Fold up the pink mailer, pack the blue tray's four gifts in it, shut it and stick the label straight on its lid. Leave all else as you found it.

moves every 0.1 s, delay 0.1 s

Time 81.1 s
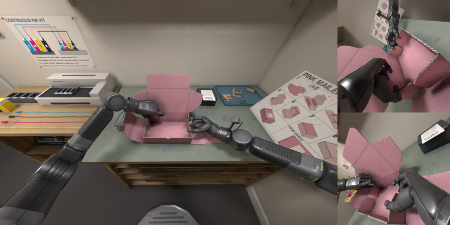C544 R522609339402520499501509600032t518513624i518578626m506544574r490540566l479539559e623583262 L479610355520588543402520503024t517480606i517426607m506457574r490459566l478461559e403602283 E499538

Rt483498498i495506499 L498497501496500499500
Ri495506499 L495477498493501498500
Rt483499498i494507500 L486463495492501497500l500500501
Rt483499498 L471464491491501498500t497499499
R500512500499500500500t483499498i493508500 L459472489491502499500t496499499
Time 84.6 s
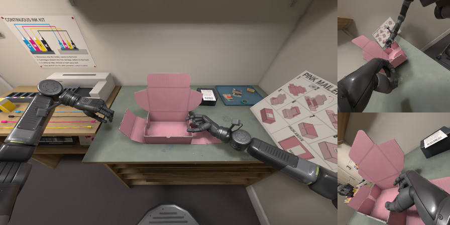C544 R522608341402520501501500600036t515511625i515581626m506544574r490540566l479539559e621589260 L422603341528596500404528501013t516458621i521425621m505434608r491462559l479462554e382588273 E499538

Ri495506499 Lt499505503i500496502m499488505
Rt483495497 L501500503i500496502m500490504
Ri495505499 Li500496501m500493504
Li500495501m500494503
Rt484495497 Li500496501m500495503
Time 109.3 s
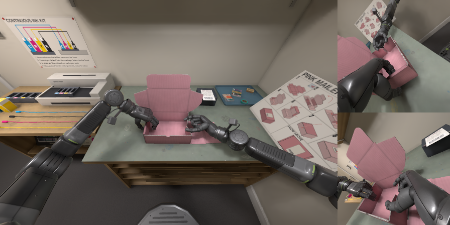C544 R520609341402520501501500600033t516514624i515580625m506544574r490540566l479539559e620589263 L470617341508600503400508501042t515483624i521425621m506426621r489461557l479463554e399595286 E499538

Lr503503502
Rt484492498i496509500 Lr502503503
Ri496510500 Lr500502505
Lr498502506
Lr497501508
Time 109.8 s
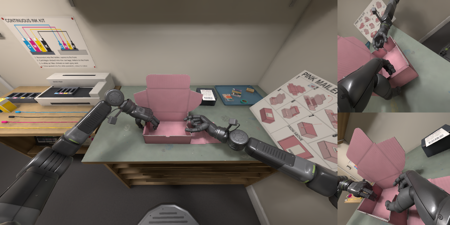C544 R519609341402520501501500600033t516513624i515580626m506544574r490540566l479539559e620589262 L470617341507600503400507502042t514481624i522424621m506424622r492462556l479463554e399595286 E499538

Lr497501509
Lr497500509
Rt484493498 L494514501
Rt483493498 L494507502r500500507
L495500502r502501506
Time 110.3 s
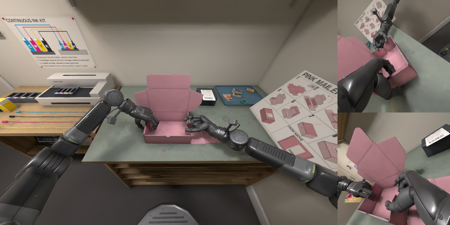C544 R520609341402520501501500600034t516513624i515581626m506544574r490540566l479539559e620589263 L470616341507600503400507501042t514481624i522424621m506424622r488462560l478463554e399595286 E499538

L496494502r504502502
L498491502r504502497
Rt483495497i495509498 L500492501i500500501m500500501r502500493
Lt501499501i500501502m499500502r499499495
Li500503502m498501503r498498498
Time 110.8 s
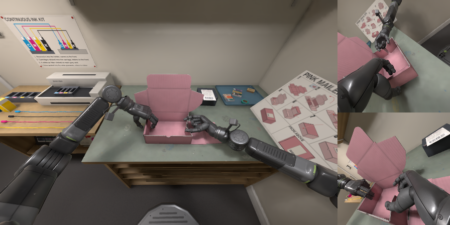C544 R520609340402520500501501600034t516512624i515580625m506544574r490540566l479539559e621588261 L469613340507600500400507500042t514481624i522424622m506424622r492464559l479463554e399593286 E499538

hold
Ri495510499 Li499501502
R503500499 L500492502i499499502
R507482498t482495498i495511499 L500480502
R516470496t485495498 L500472502500501500500
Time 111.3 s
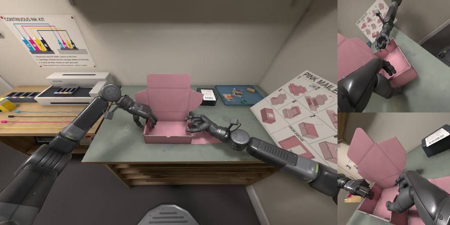C545 R521607340402521501501502600037t510512624i512585625m506544574r490540566l479539559e621587261 L469610340507600500400507500040t515480624i521425625m504425625r491462558l479462554e399593286 E499538

R524466491t496498499i501497500 L500470500
R521476490t512503502i503492501 L500477499
R510489493t515504502i503492501 Lm500500501
Rt512504502i502495501
L498501500500500500500
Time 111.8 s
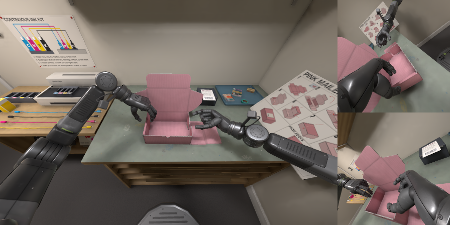C545 R528596337402521501501501600037t512511624i515582625m506544574r490540566l479539559e627576255 L469600341507600500400507501040t515480625i521425626m504425625r491462558l479462554e400588290 E499538

Ri500499500
hold
hold
L499499498
L499499497
